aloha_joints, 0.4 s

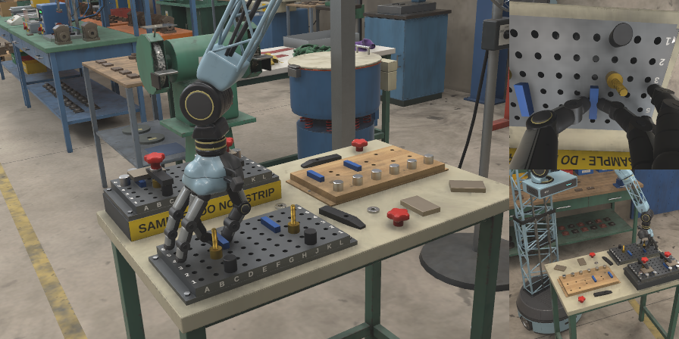R joints -38 77 -8 72 14 31 -44, 705 423 46, 0 0 -100, 37 93 0, 9, tips 0 -18 175, 30 95 176, 0 14 177, -30 95 175. Torso joints 842. Camera -29 1169 570, 60 -72 -35, -78 -63 -6
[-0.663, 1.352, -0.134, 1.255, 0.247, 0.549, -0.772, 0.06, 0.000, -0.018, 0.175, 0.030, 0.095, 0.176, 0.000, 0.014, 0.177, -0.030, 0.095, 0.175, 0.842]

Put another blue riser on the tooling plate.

[-0.662, 1.352, -0.133, 1.256, 0.248, 0.546, -0.773, 0.07, 0.000, -0.019, 0.175, 0.030, 0.095, 0.176, 0.000, 0.015, 0.177, -0.030, 0.095, 0.175, 0.842]
